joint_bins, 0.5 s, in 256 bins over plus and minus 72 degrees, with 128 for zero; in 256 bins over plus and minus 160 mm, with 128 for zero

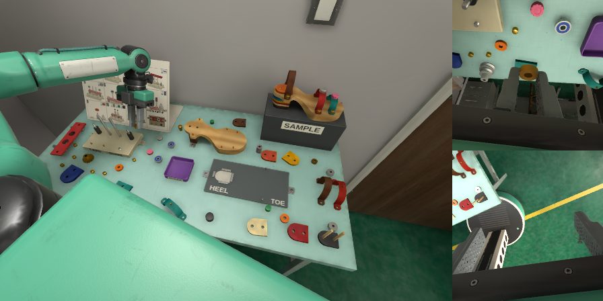R joints 148 61 -121 98 -62 108 -146, 495 -413 522, 0 0 -100, 0 -100 0, 110. L joints 93 77 -108 93 100 -101 21, 433 545 159, -47 -5 -88, 8 -100 1, 20. Torso joints 681. Base. Head 27 52. Camera 121 35 664, 55 28 -79, 46 -89 0

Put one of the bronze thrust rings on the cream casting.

128 128 128 128 128 128 128 255 134 131 124 100 121 122 96 0 127 128 128 128 128 128
